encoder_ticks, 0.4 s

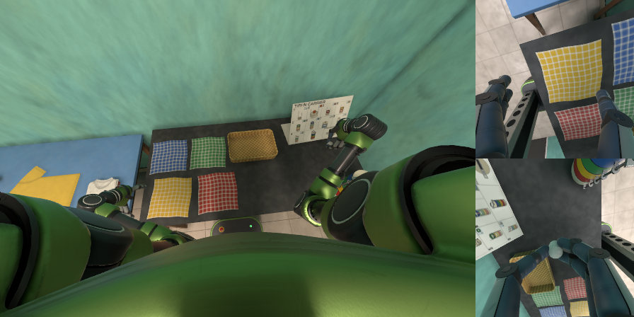R joints 43 9 114 22 -89 151, 450 -503 353, 0 0 -100, -99 12 0, 9, tips 0 -15 145, 12 12 146, -12 10 146. L joints 61 -10 114 40 -95 105, 298 472 229, 0 0 -100, 94 -35 0, 126, tips 0 75 145, 12 -74 147, -12 -74 147. Torso joints 843. Base. Camera 94 -6 1027, 43 -5 -90, -11 -99 0
2534,2154,3344,2302,1035,3761,9,0,-15,145,12,12,146,-12,10,146,2747,1933,3341,2501,966,3244,126,0,75,145,12,-74,147,-12,-74,147,843,0,0,2048

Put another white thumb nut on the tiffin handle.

2549,2149,3350,2312,1028,3748,0,0,-9,143,12,7,144,-12,4,144,2747,1933,3341,2501,966,3243,126,0,75,145,12,-74,147,-12,-74,147,843,0,0,2048
